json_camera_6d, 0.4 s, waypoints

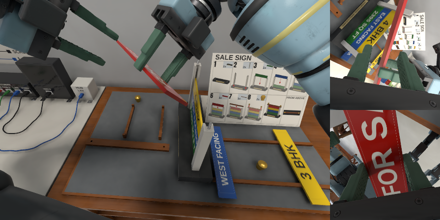R -23 -73 293, -61 76 21, 64 32 70, 54. L -111 -114 272, 55 17 82, 55 -81 -20, 41. Base. Head 15 46. Camera 559, 0 -69 -72
{"right": {"position": [-0.023, -0.073, 0.293], "rotation": [-0.465, -0.561, 0.685, 0.642, 0.320, 0.697], "gripper": 0.054}, "left": {"position": [-0.111, -0.114, 0.272], "rotation": [-0.637, -0.555, 0.535, 0.545, -0.815, -0.196], "gripper": 0.041}, "base": [0.000, 0.000, 0.000], "head": [0.262, 0.803]}

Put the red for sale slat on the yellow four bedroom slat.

{"right": {"position": [-0.041, -0.071, 0.289], "rotation": [-0.642, -0.546, 0.538, 0.549, 0.163, 0.820], "gripper": 0.044}, "left": {"position": [-0.111, -0.113, 0.272], "rotation": [-0.636, -0.555, 0.536, 0.545, -0.815, -0.196], "gripper": 0.041}, "base": [0.000, 0.000, 0.000], "head": [0.261, 0.803]}
